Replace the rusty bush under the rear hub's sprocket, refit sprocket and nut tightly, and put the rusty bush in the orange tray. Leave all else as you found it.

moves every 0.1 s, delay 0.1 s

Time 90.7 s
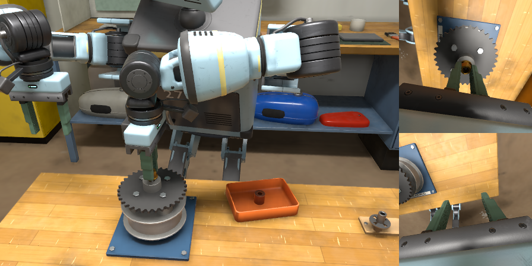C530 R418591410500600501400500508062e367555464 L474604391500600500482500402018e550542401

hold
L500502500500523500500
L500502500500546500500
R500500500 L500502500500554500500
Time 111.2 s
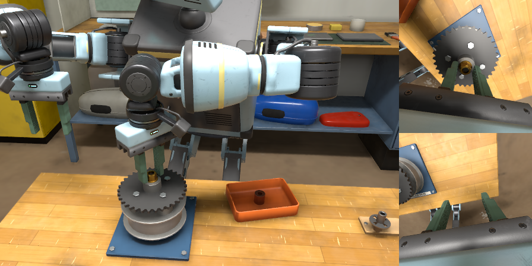C530 R418591410500600500400500508062e367555465 L474605391501600500427500432030e551551398

L500500500500500500470
hold
hold
hold
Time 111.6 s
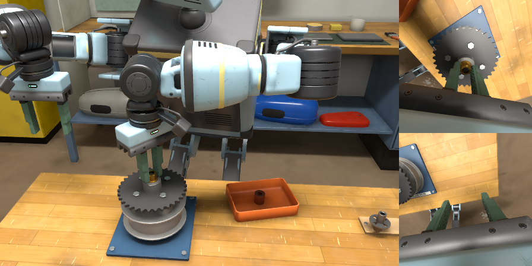C530 R418591410500600500400500508062e367555465 L474605391500600500427500432018e551551398

L500500500500513500500
L500500500500534500500
L500500500500548501500
L500500500500552501500
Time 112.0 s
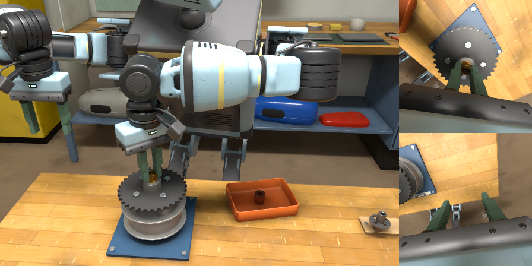C530 R418591410500600500400500508062e367555465 L474605391501600500413500451018e551552398

L500500500500552501500e501503499
L500500500500553501500
L500500500501553501500
L500500500501553501500
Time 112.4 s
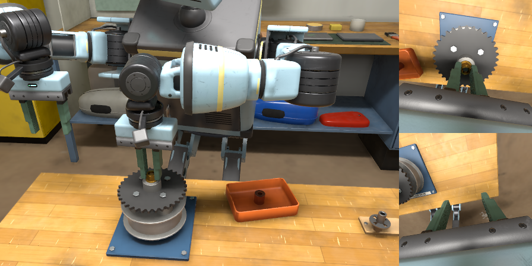C530 R418591410500600500400500508062e367555465 L474605391501600499404501528018e551554398

L500500500501552501500
L500500500501553501500
L500500500501553501500
L500500500501553501500
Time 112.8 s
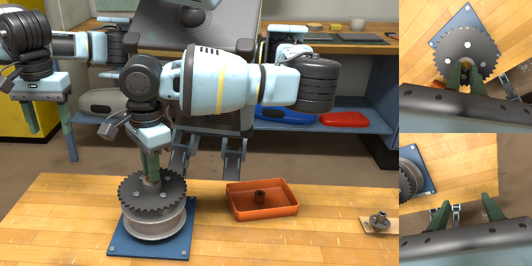C530 R418591410500600500400500508062e367555465 L474605391501600499463501593018e551558397

L500500500501553501500e501501499
L500500500501553501500
L500500500501552501500
L500500500501553500500
